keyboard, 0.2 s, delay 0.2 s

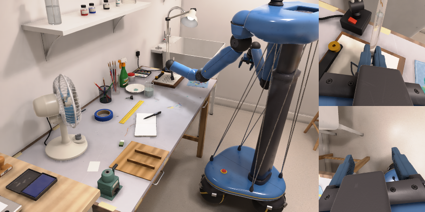R 714 799 2123, -7 90 43, 97 16 -19, 80. L 124 830 2103, 13 53 84, 99 0 -15, 10. Base. Camera 1660, 1 48 87, 100 -2 0

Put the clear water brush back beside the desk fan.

L> a1 r3 s1 x10
